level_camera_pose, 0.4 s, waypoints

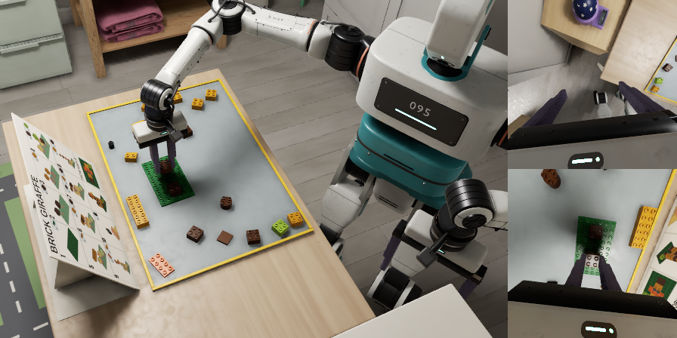R -174 1137 936, 0 100 1, -89 0 -45, 31. L 370 908 482, 0 100 0, -81 0 58, 128. Base. Camera 1193, 5 77 63, 100 -6 0
R457784484500600501411500455031 L592727371500600500419500558128 B500500500

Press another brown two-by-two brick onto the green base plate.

R457787484500600500411500455020
